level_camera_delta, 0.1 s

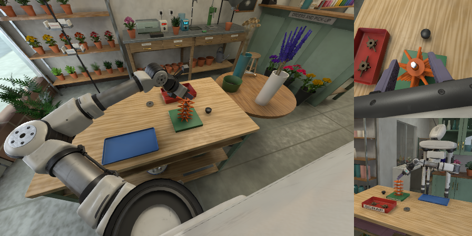R 49 369 489, 54 71 45, 63 0 -77, 55. Base. Camera 563, 0 75 66, 100 0 0

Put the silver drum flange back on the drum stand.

R495471503500500500515
